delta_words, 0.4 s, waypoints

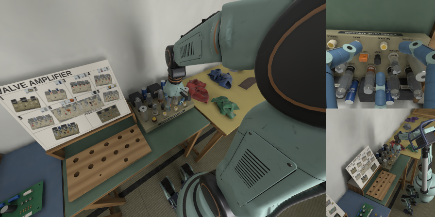R 47 425 389, -2 100 2, -100 -2 -10, 65, tips 0 -40 146, 35 20 147, -35 20 146. Base. Camera 629, 0 77 64, 100 0 0

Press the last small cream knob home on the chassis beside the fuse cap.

R right 25 up 20 near 22 tipnear 2 cw 3 tipright 1 open 1t500500500i501501500m499501500 B500500500
